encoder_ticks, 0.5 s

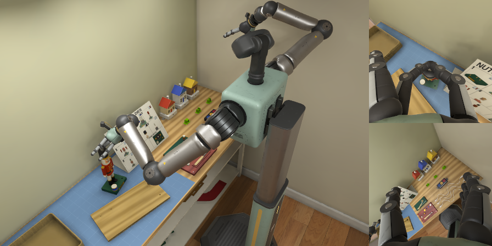R joints 48 124 -10 129 -72 20 -101, 401 -483 629, 63 -11 -77, -58 -73 -36, 126, tips 0 -75 145, 23 74 147, 0 74 147, -23 74 147. L joints 37 44 -22 99 -74 -75 -149, 666 421 325, 63 42 -66, 51 -86 -6, 0, tips 0 7 145, 23 -96 135, 0 -5 147, -23 -96 135. Torso joints 935. Base. Camera -367 1024 1366, 48 -60 -64, -80 -60 -4
2595,3456,1932,3516,1228,2277,902,126,0,-75,145,23,74,147,0,74,147,-23,74,147,2464,2548,1798,3176,1204,1200,349,0,0,7,145,23,-96,135,0,-5,147,-23,-96,135,935,0,0,2048

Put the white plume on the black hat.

2601,3456,1928,3518,1228,2278,902,126,0,-75,145,23,74,147,0,74,147,-23,74,147,2428,2424,1976,3174,1124,1103,252,7,0,15,145,23,-99,132,0,-13,147,-23,-99,132,935,0,0,2048
